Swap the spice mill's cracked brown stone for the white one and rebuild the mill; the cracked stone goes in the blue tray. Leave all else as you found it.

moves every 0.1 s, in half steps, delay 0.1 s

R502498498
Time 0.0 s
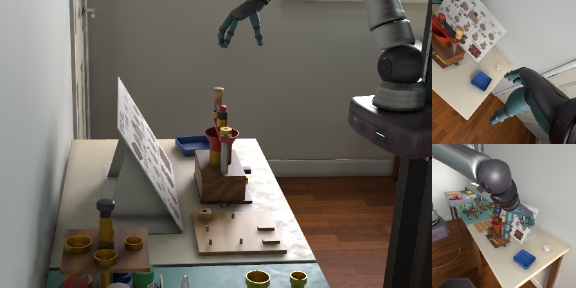C520 R526616786500600500407500463096t515488623i521606624m504606625r487607622l472604602e598531733

R501498494 B500500499
R497498490500498500500 B499499497
R492498479 B499497494
R489500471500496500500 B498495491
R486500462500494500500 B498494487
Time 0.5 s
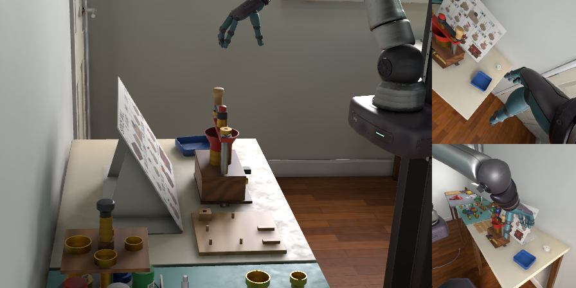C520 R526616786500600500407500463096t515488623i521606624m504606625r487607622l472604602e598531734

R480500456500492500500 B497493484
R479498448500492500500 B497492482
R474498439500490500500 B496491481
R473498433500490500500 B496490479
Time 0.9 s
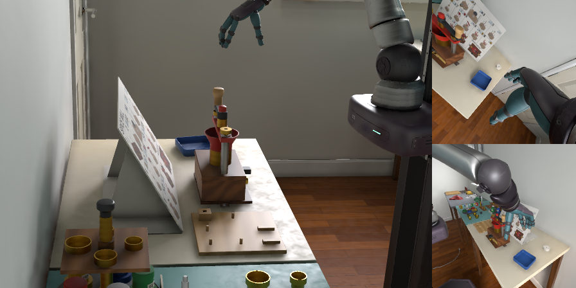C520 R527616787500600500407500464096t515488623i521606624m504606625r487607622l472604602e599529736

R469498429500488500500 B496490477
R469498427500488500500 B496489476
R467498424500488500500 B496489476
R467498424500488502500 B496489477
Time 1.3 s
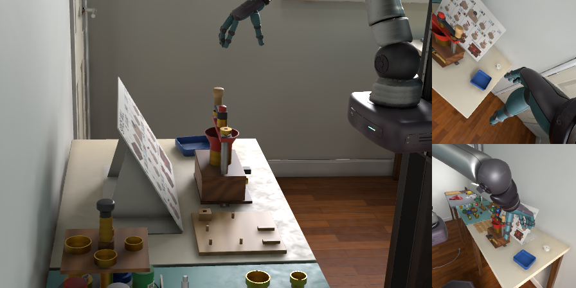C520 R527616788500600500407500464096t515488623i521606624m504606625r487607622l472604602e601528738

R467500426500490502500 B496490477
R469498429500490502500 B496490478
R473498433500490500500 B496490479
R474498437500490500500 B496491481
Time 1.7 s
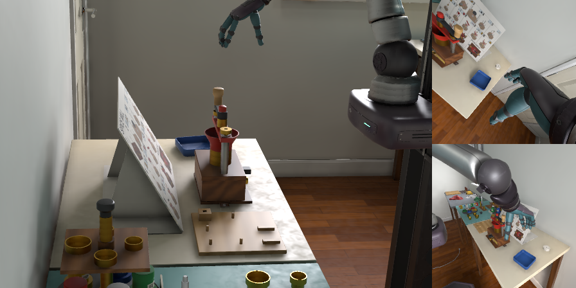C520 R526616787500600500407500464096t515488623i521606624m504606625r487607622l472604602e603526742

R477498445500492500500 B497492483
R481498452500492500500 B497494485
R484500458500494500500 B498495488
R487500469 B498496491
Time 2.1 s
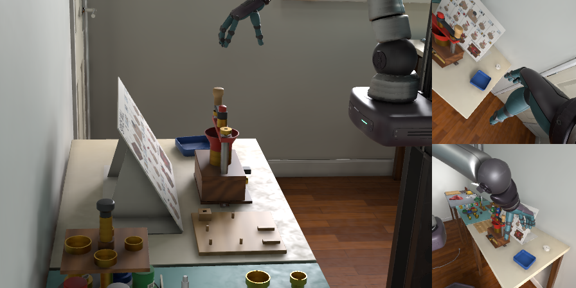C520 R526616787500600500407500464096t515488623i521606624m504606625r487607622l472604602e605525743

R492498479500498500500 B499497495
R497498490500498500500
R501498494
hold
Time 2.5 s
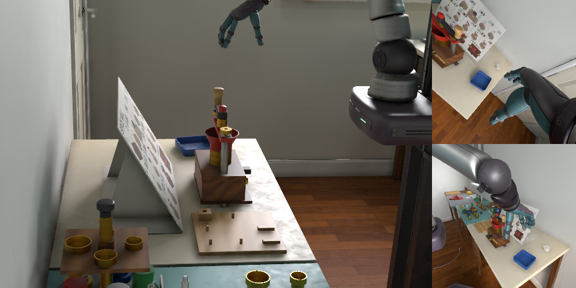C520 R526616787500600500407500464096t515488623i521606624m504606625r487607622l472604602e605525744

hold
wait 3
Ri501500500r500492501l500499501
Ri502500500m501500500r500462496l502480507
Rm502500500r502437471l505448498
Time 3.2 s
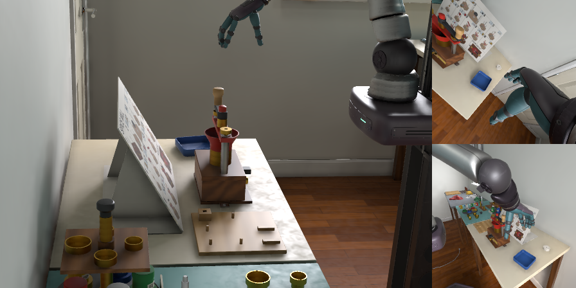C520 R526616786500600500407500463096t515488623i521606624m504606625r487605622l472604602e605525743

Rm502500500r502447450l507438471
Ri501500500r502474451l505459452
Rr501495473l502486462
Rl500500482
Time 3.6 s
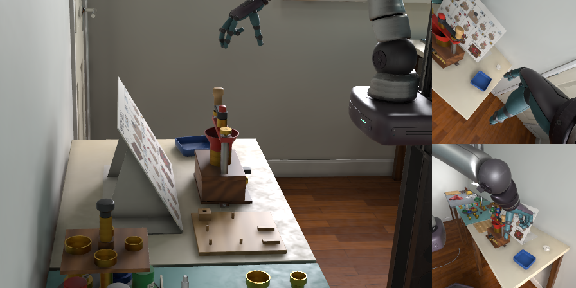C520 R526616786500600500407500463096t515488623i523606624m506606625r489540576l479538578e605525743

hold
R501494490t500511501i500485501m500488500r500501498
R498488476500502500500t500512501
R493484449500504500500t500514501i500487500m500488500
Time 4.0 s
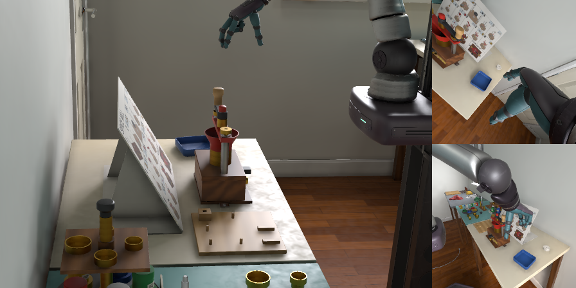C520 R526615786500600500407500463089t515494624i524596626m506600625r490540566l478538560e606524743

R486486420500506502500t500512500i500490500m500488500
R483494394500508502500t500513500i500488500m500488500
R478502375500510502500t500512500i500489500m500488500
R479508365500510502500t500504500i500495500m500495500
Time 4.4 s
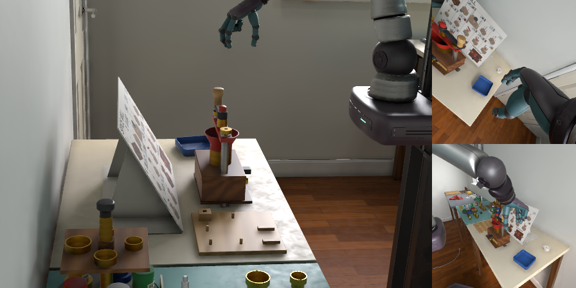C520 R524614775500600500406500466062t515508624i524583626m506586625r490541566l478538560e608522736

R478512361500512502500t500503500i500498500m500495500
R478514361500512502500t500503500
R478518361500512502500t500499500m500499500
R478518361500510502500t501510499i500494499m500495499r500500499l501501498
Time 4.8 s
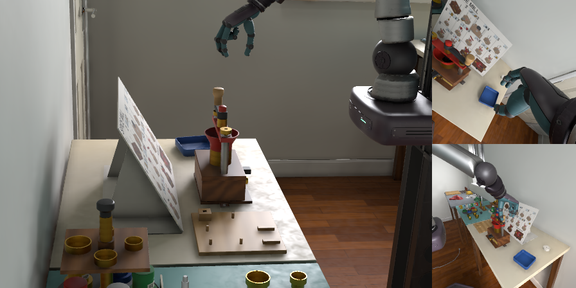C520 R520615752499600500404499472049t515514624i524578626m506579625r490541566l478538560e612519727

R478520361500510502500t500501500i500499500m500499500r500499500l501501499
R478520361498510502500t501513498i500495499m500493498r500500499l500501499
R478524363498512502500t499497500i500503500m500501500r500500501l500500501
R477526367498512502500
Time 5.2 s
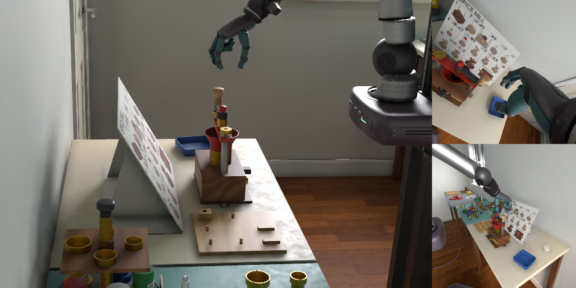C520 R516619729498600500402498478041t516520624i524575625m506576625r490540565l479539559e614519721

R477530371500510502500
R481532388500508504500
R485534412500508504500
R492532443
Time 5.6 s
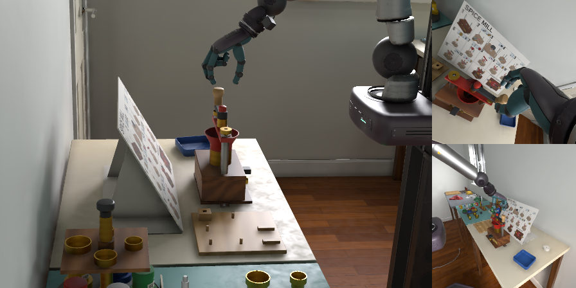C520 R512624708497600500401497484045t515516624i524577625m506577625r490540566l479539560e610519718

R497530472
R501524492
R502518500
R502510502
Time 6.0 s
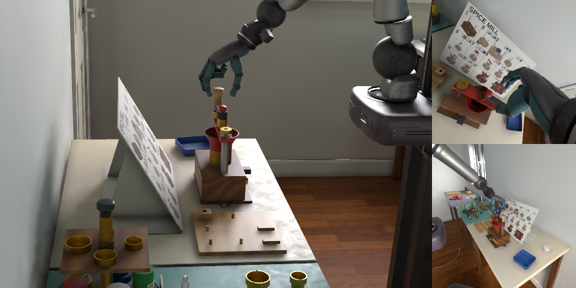C520 R510630700496600500401496486046t515516624i524577625m506577625r490540566l479539560e604520715

hold
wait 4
R504498502
hold
hold
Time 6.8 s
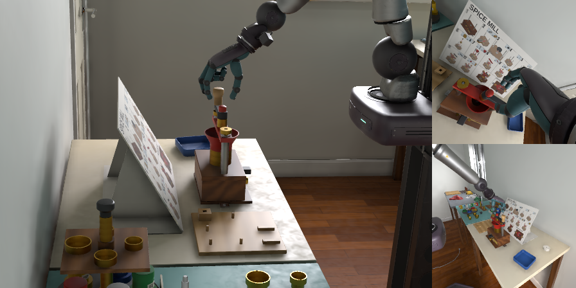C520 R510631700496600500401496486046t515516624i524577625m506577625r490540566l479539560e604520715

R504498502
hold
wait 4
Re504506502
Re510510501
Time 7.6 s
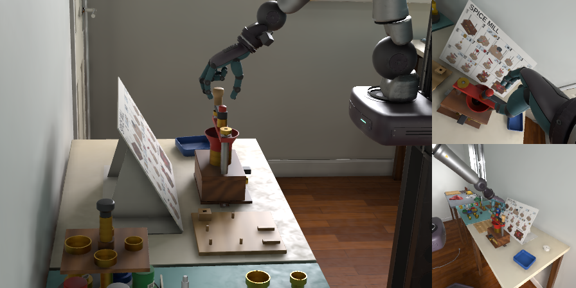C520 R511631700496600500401496486046t515516624i524577625m506577625r490540566l479539560e604520715

R502496502e516516502
Re520520500
Re522526498
Re524530498
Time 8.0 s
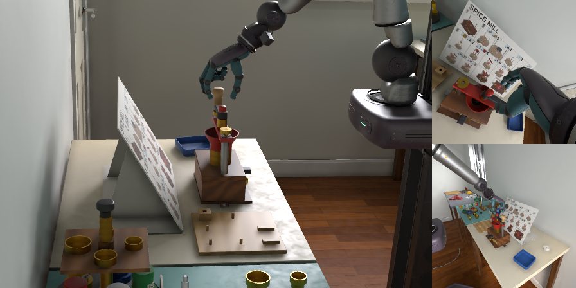C520 R511630701496600500401496486046t515516624i524577625m506577625r490540566l479539560e607523715

Re528536499
Re530540499
Re530544499
Re532546499
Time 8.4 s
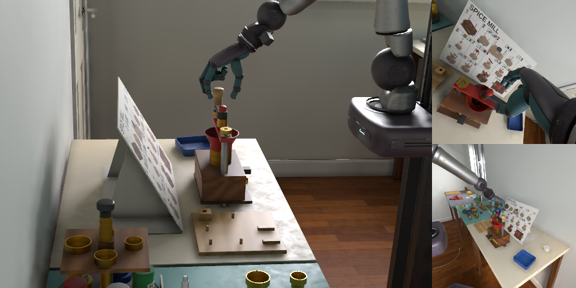C520 R511630701496600500401496486046t515516624i524577625m506577625r490540566l479539560e612529715

Re530548499
Re530550499
Re528550499
Re526550499
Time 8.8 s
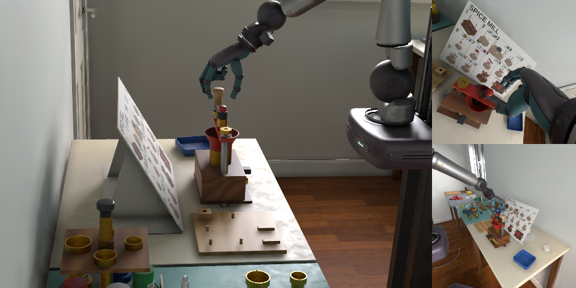C520 R511630701496600500401496486046t515516624i524577625m506577625r490540566l479539560e616535715

Re524550498
Re522550498
Re520552498
Re520552500
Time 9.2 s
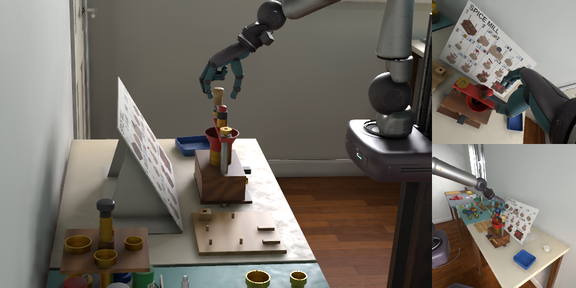C520 R511630701496600500401496486046t515516624i524577625m506577625r490540566l479539560e620544715

Re518552500
Re516552500
Re514552499
R502500500e514552499
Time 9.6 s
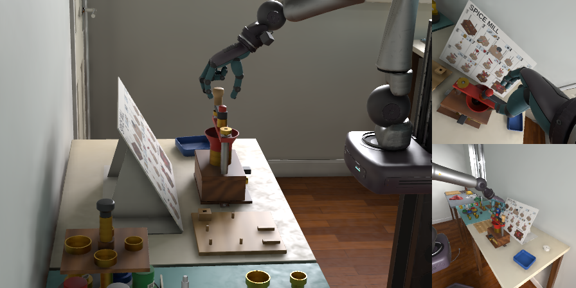C520 R511630701496600500401496486046t515516624i524577625m506577625r490540566l479539560e624552715

Re512552499
Re508544499
Re506536501
hold
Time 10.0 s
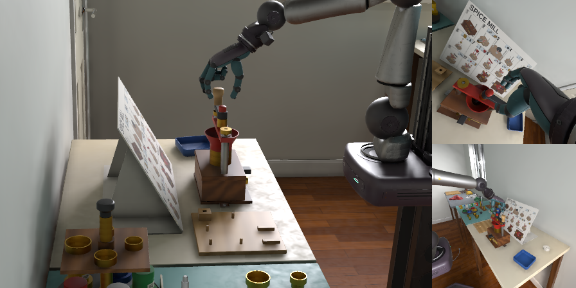C520 R511630700496600500401496486046t515516624i524577625m506577625r490540566l479539560e626561714

R502502500e502518500
Re500512500
hold
hold
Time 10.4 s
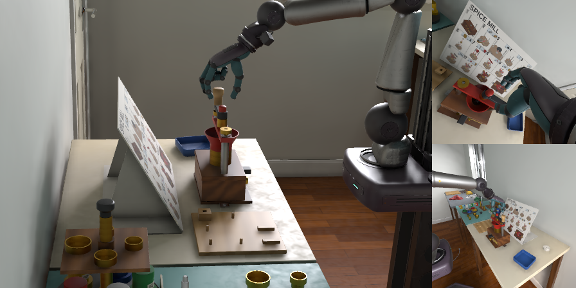C520 R511631700496600500401496486046t515516624i524577625m506577625r490540566l479539560e627564714

hold
hold
R502512504496502500500t500505500i500496500m500496500
R502524504494502497500
R501540506490504497500t500505500i500496500m500496500
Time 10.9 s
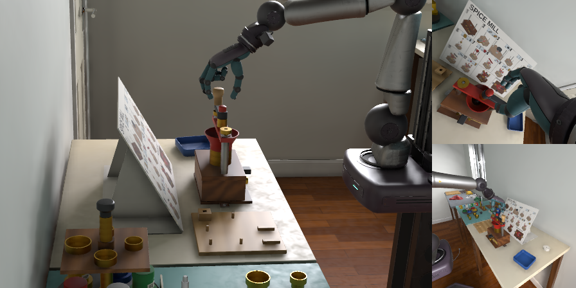C520 R511631700496600500401496486044t515517624i524576625m506576625r490540566l479539560e627565715

R501548506490504497500t500504500i500496500m500496500
R501550506t500504500i500496500m500496500
R502542504t501513497i499494499m500494498r500500499l500500499
R502530504t500501500i500499500m500499500r500500499l501500500
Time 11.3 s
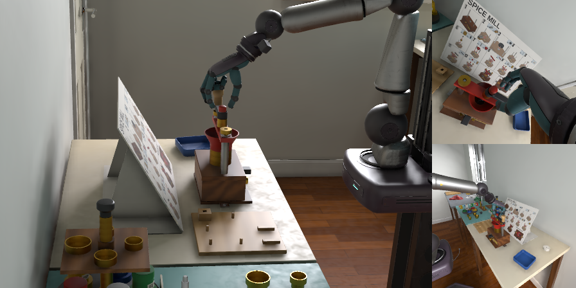C520 R511638701498600495401497489033t515523624i524571625m506571625r490540566l479539560e624564715

R502516502t501516496i499492499m500492498r500500498l500500499
Rt500495501i501502501m500502501r500500501l501500500
Rt500495501i501502501r500500501
Rt499490502i501504501l500500501
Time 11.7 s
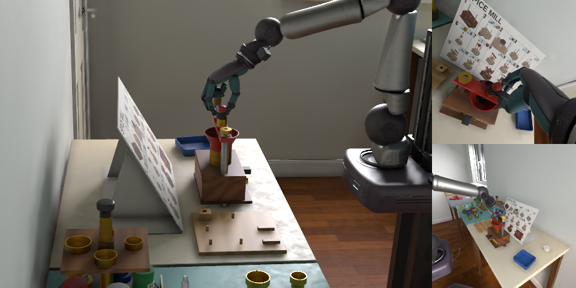C520 R511642701498600494401497489021t515531623i523567625m506566624r490540566l479539559e623564715

Rt500496501
hold
hold
Rt500512500i500489500m500489500
hold
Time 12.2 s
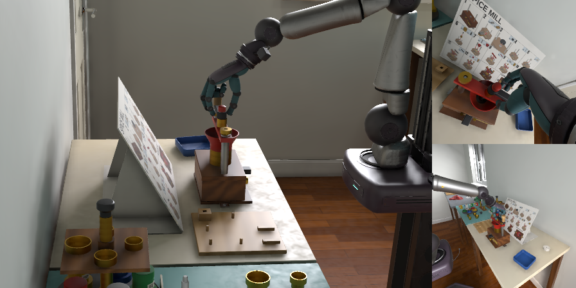C520 R511642701498600494401497489030t515524624i524569626m506569625r490540566l478539560e623564715

Rt500505500i500493500m500490500
Rt500501500m501500500
Rt501510497i499494498m500497498r500500499l500500499
Rt502519494i498491497m500494497r500500497l501500497
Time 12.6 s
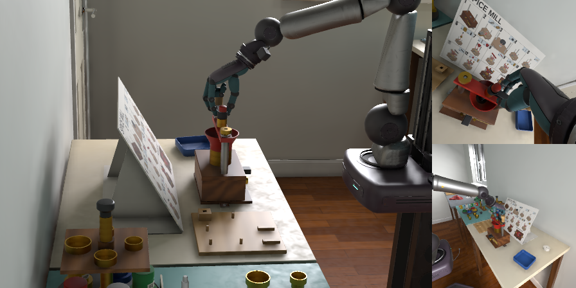C520 R511642701498600494401497489016t515530625i524561626m506561626r490540566l478539560e623564715

Rt502524491i498488496m499490496
Rm499490495r500500497l501501497
Ri498487495m499489495r500500497l501500497
Rr500500497
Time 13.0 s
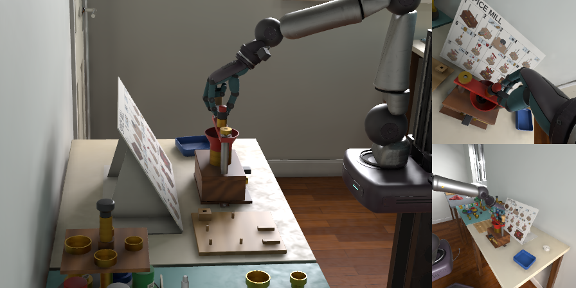C520 R511642701498600494401497489013t515533624i524560626m506561625r490540563l479540557e623564715

Rr500500497l500500498
hold
Rr500501497l500500498
hold
Rr500501498l500501498
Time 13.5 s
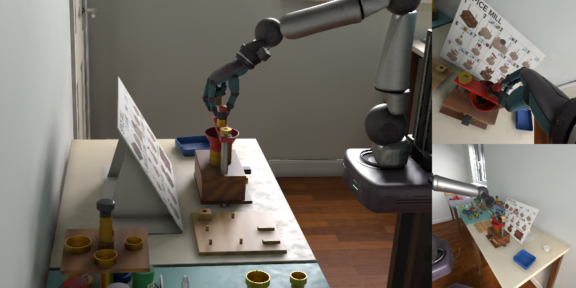C520 R511642701498600494401497489012t515533624i525560626m506561625r490540559l479540554e623564715

R502496502
R502492500502500500500r499501499
R502478500506500501500
R502462500510500503500r500501499l500501499
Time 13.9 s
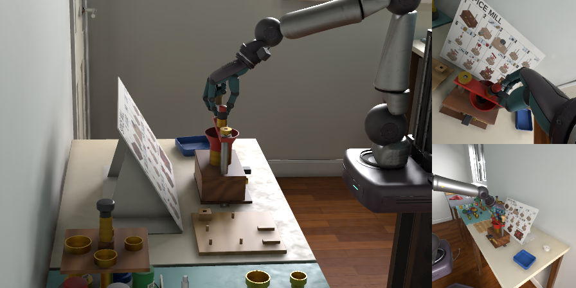C520 R511642701498600495401497489012t515533624i525560626m506561625r490541557l478541552e623565715

R502444500
R502430500
R502416500502500500500
R502404500
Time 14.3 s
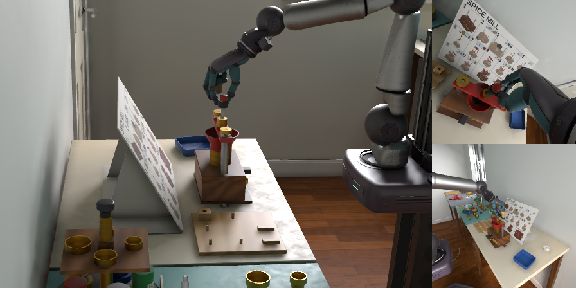C520 R511633701497600499401497489012t515533624i525560626m506561625r490542556l478542551e626565715

R502398502
R502398502
R502410502
R502426504500498500500
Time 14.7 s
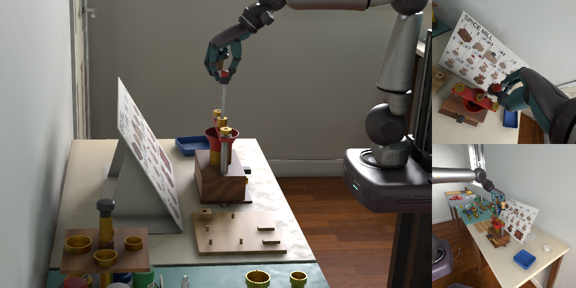C520 R511616701497600499401497489012t515533624i525560626m506561625r490542556l478542551e628565715

R507450513500494500500
R512472525500486500500t504523492r499501499
R524500545500472500500
R534524564500460500500
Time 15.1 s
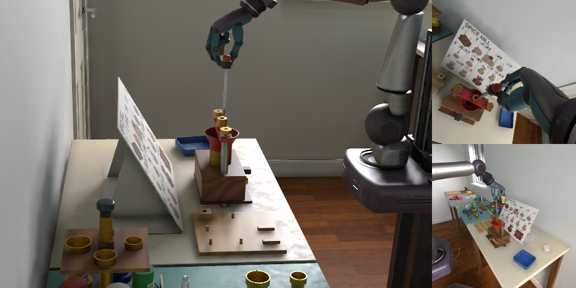C520 R512608704497600499402497482012t515533624i525560626m506561625r490543556l478542551e629565714

R542550583498448500500
R547566595498440500500
R550578600498436500500
R549586595500438502500
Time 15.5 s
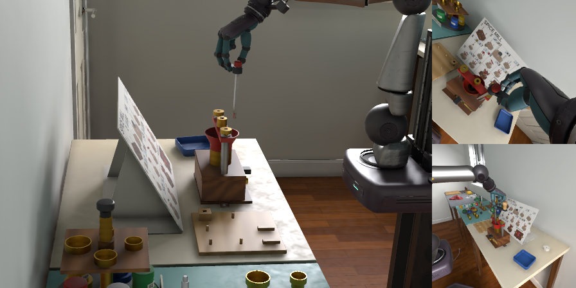C520 R519617717498600498410497456012t515533624i525560626m506560625r490543556l478542551e630565714

R545596587500442502500
R540606578500448502500
R534616566500456500500
R527622551500466500500
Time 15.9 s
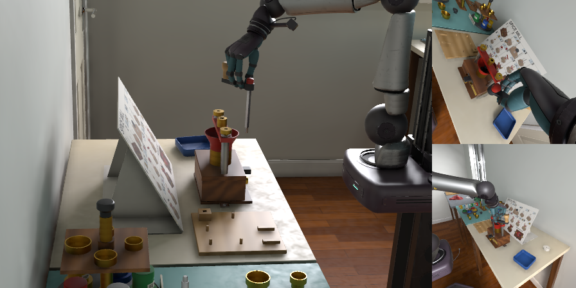C520 R526633731498600497429496430012t515533624i525560626m506560625r490543556l478542551e622565715

R519620534500478500500
R512610519500486500500
R507584511
R506558505
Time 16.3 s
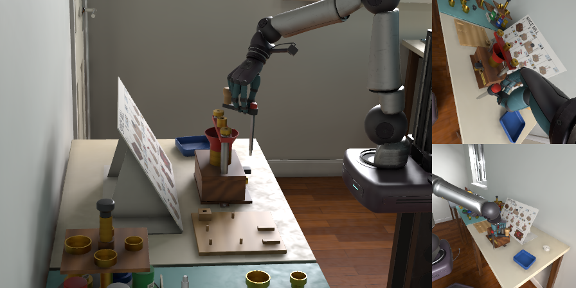C520 R529654737498600496439496421012t515533624i525560626m506560625r490543556l478542551e609566719

R504532502
R502516500
R500506500
hold
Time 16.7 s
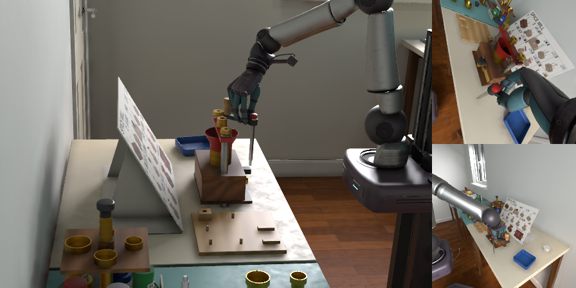C520 R529659737498600496439496421012t515533624i525560626m506560625r490543556l478542551e607566719

R502500500
hold
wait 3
R502508500502500500500
R502518502504500500500
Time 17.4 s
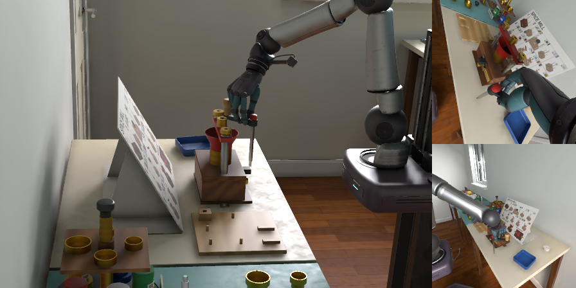C520 R529659737498600496439496421012t515533624i525560626m506560625r490543556l478542551e607566719

R502536500
R502548500
R502566500
R502580500
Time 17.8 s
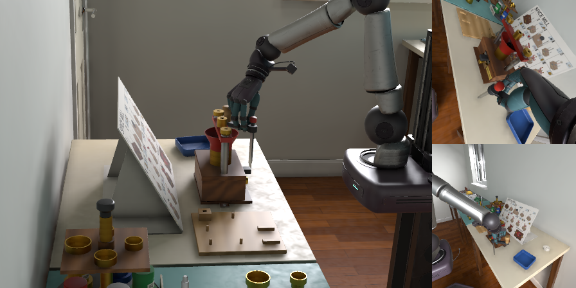C520 R529667737498600498439498421012t515533624i525560626m506560625r490543556l478542551e603567720

R502590498
R502590498
R502582500
R502572500t503524491m500490496
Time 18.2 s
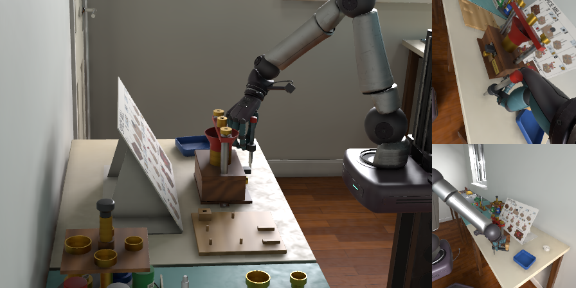C520 R529680737499600498439498421012t515533624i525560626m506560625r490543556l478542551e596569723

R502560500
R502548500
R502532500
R504518500
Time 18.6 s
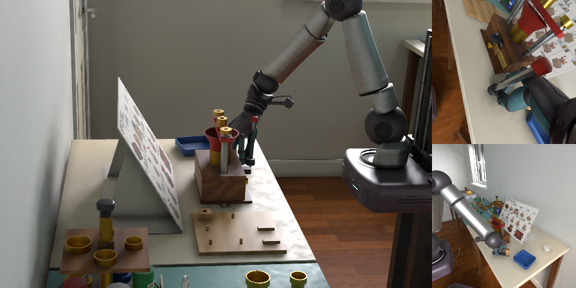C520 R529690737498600498439498421012t515533624i525560626m507561625r490543556l478542551e589573726

R502508500
hold
hold
hold
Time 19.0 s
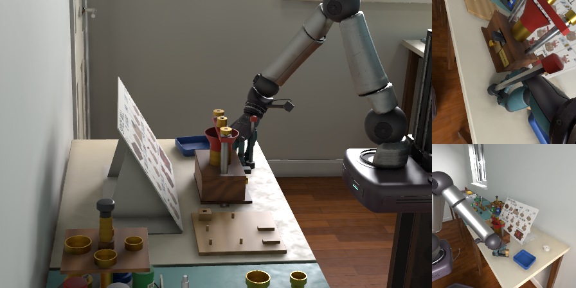C520 R529692737498600498439498421012t515533624i525560626m507561625r490543556l478542551e588573727

hold
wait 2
Rt502512496i498494498m499495498
R502500500t499500500i500499500m500499500
R502496500t500498500i500502500m500502500
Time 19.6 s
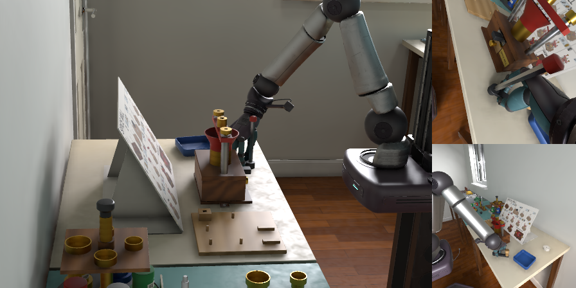C520 R529692737498600498439498421013t515533624i524561626m506561625r490543556l478542551e588573727

R502490500t500496500i500504500m500504500
R498468504t500490499i500511499m500510499r500499502l500499501
R493442505t500479499i500522499m500521499r501497503l501497503
R491410505t500482500i499518500m500518500r500498506l500499504
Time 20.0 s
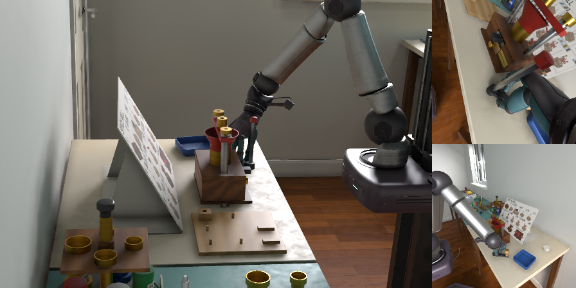C520 R528688737498600498439497421036t515522624i525573625m507573625r490541557l478540552e590572726

R494388503500504500500i499511500r500499504l500499503
R492374497500518500500m500503500l500501504
R491372489500534500500r500500502l501499504
R486382478500552500500r500500502l501499504
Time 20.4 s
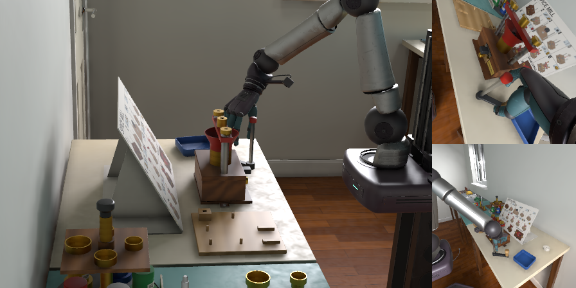C520 R527671737498600498435498424058t515510624i524583625m507584625r490540561l478540556e599569722

R483398472500566498500r500500502
R481416470498574498500r500500502
R481432468498578500500r500500502
R481444468500578500500r500500502
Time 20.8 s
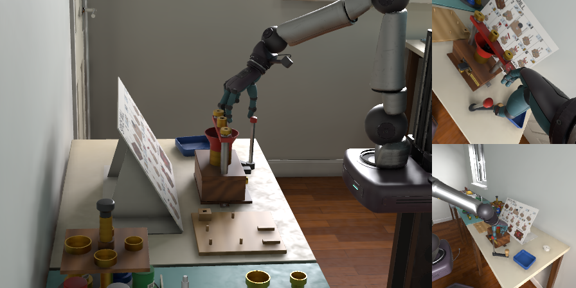C520 R524655733499600499412499452059t515510624i524583625m507583625r490540564l479539559e616565716

R481454468500576500500
R479460470500574500500
R479466472498572500500
R479468472500570500500
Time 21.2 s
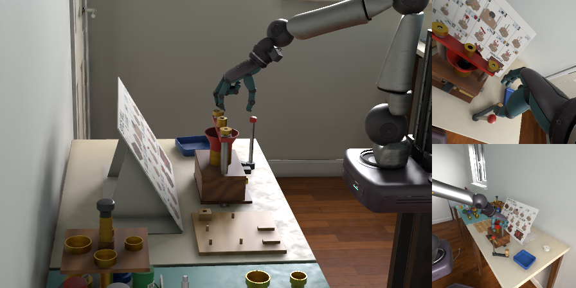C520 R520646727499600500400499499059t515510624i524583625m507583625r490540566l479539560e629565714

R481472472500568500500
R481474472500570500500
R479474472500574500500
R479474472500578500500
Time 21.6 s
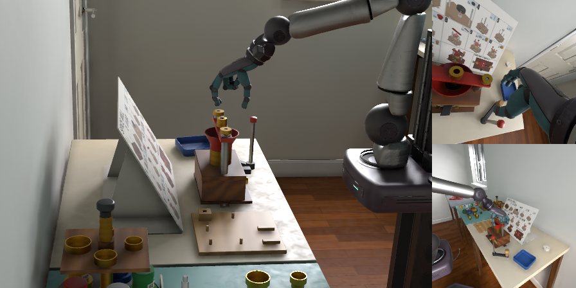C520 R518643723500600500405500532059t515510624i524583625m507583625r490540566l479539560e630565714

R477472472500580502500
R477474472500580502500
R479478470500580500500
R479482470500578500500
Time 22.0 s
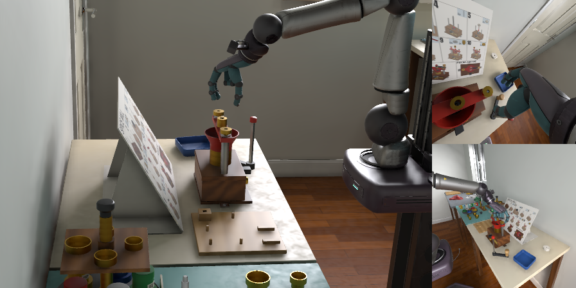C520 R514638718500600500429500571059t515510624i524583625m507583625r490540566l479539560e622565715

R481486472500572498500
R484494476500562500500
R490504483500548498500
R493512489500532500500
